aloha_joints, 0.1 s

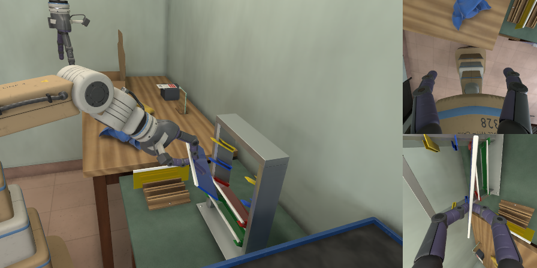R joints 123 90 -115 104 -48 -14 -58, 485 -561 226, 76 -8 -65, -58 36 -73, 0, tips 0 -6 145, 0 8 146. L joints 154 -15 -126 77 -42 69 -77, 347 0 354, 0 0 -100, 0 -100 0, 126, tips 0 75 146, 0 -74 147. Torso joints 490. Base. Camera 142 -1013 574, 56 70 -44, 80 -60 8
[2.684, -0.261, -2.205, 1.349, -0.741, 1.212, -1.338, 1.00, 0.000, 0.075, 0.146, 0.000, -0.074, 0.147, 2.143, 1.563, -2.012, 1.810, -0.841, -0.247, -1.014, 0.00, 0.000, -0.006, 0.145, 0.000, 0.008, 0.146, 0.490, 0.000, 0.000, 0.000]

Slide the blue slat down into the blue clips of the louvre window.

[2.684, -0.261, -2.205, 1.349, -0.741, 1.212, -1.339, 1.00, 0.000, 0.075, 0.146, 0.000, -0.074, 0.147, 2.119, 1.608, -2.014, 1.726, -0.733, -0.131, -1.276, 0.00, 0.000, 0.020, 0.128, 0.000, -0.030, 0.117, 0.490, 0.000, 0.000, 0.000]
